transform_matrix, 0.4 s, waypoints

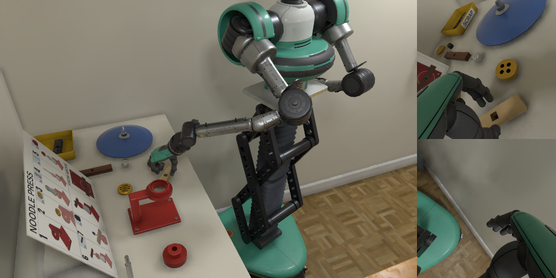R 134 -199 820, -42 -1 -91, 91 3 -42, 96, tips 15 -12 123, 21 106 124, 4 106 125, -13 107 122, -28 104 102. L 50 508 917, 0 -1 -100, -84 -54 1, 37, tips 15 -20 124, 24 -72 126, 6 -72 125, -10 -40 66, -21 -39 59. Base. Camera -757 959 1711, 63 -51 -58, -62 -79 1
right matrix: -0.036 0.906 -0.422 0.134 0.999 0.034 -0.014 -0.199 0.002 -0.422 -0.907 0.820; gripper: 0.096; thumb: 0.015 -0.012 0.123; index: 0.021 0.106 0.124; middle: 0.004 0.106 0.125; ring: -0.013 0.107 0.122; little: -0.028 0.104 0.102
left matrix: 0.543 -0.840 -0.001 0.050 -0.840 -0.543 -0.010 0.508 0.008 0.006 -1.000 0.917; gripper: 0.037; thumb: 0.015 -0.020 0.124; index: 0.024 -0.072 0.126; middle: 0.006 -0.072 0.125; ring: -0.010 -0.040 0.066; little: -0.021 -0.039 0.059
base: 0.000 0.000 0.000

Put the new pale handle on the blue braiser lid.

right matrix: -0.036 0.906 -0.422 0.134 0.999 0.034 -0.014 -0.198 0.001 -0.422 -0.907 0.820
left matrix: 0.533 -0.846 0.000 0.049 -0.846 -0.533 -0.009 0.509 0.008 0.005 -1.000 0.896; gripper: 0.011; thumb: 0.015 -0.028 0.123; index: 0.024 -0.063 0.125; middle: 0.006 -0.065 0.125; ring: -0.010 -0.040 0.065
